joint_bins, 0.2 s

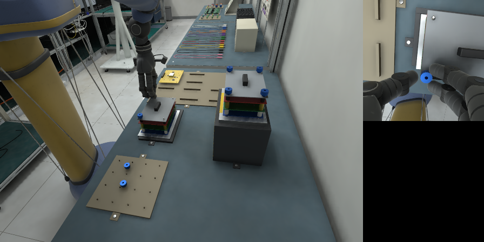R joints 77 53 -109 129 -71 -25 -92, 485 -266 108, 0 0 -100, -26 -97 0, 16, tips 0 -20 177, 15 18 178, -15 18 178. Torso joints 894. Base. Camera 570 -1029 538, 3 78 -62, 99 -10 -7

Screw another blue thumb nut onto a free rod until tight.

132 127 123 129 131 129 56 26 128 128 128 128 128 128 128 128 128 128 128 128 128
